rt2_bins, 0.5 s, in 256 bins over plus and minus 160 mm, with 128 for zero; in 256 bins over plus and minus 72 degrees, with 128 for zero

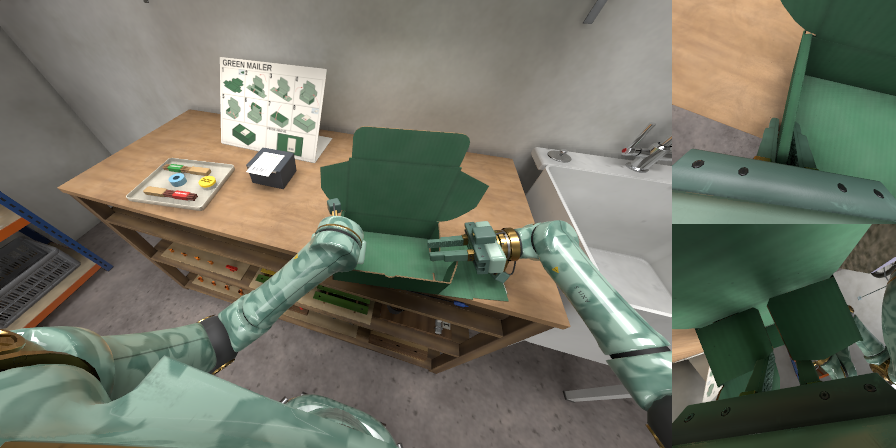R 505 -110 867, -16 93 -32, -98 -13 12, 27. L 465 106 823, 49 13 -86, 16 -99 -6, 16. Base. Head 17 50. Camera 166 22 1297, 62 19 -76, 29 -96 0

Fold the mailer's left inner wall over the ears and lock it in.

0 128 128 128 128 128 128 192 124 125 135 130 128 128 254 128 128 128 128 128
